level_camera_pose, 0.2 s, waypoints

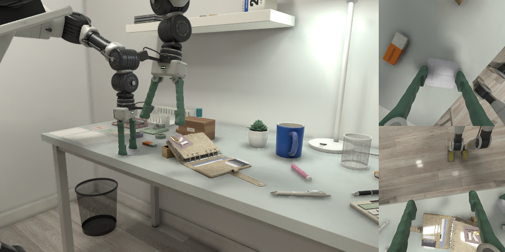R -78 162 827, -15 97 -17, -77 -1 63, 124. L -233 330 1085, 0 100 0, -28 0 -96, 67. Camera 346, 0 22 98, 100 0 0
R480540457485597483423499563124 L442582521500600500472500404067

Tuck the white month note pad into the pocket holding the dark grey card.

R481541457 L442583515500600500488500401066
